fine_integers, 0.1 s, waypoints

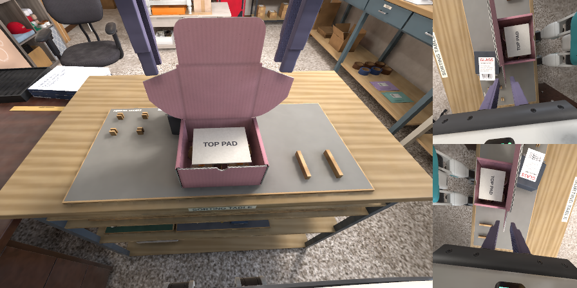R 492 -158 246, 0 5 -100, 100 -1 0, 30. L 495 100 246, 0 -5 -100, -100 1 0, 30. Base. Head -3 50. Camera 146 -4 414, 64 -4 -77, -6 -100 0
49218,-15816,24631,-22104,-21846,-582,3036,49536,9988,24607,21816,-22052,588,2999,0,0,0,-566,8772

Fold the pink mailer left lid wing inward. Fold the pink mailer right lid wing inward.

49295,-15773,23431,-22059,-21814,-634,3036,49605,9910,23358,21833,-22038,590,2999,-11,-10,1,-549,8769
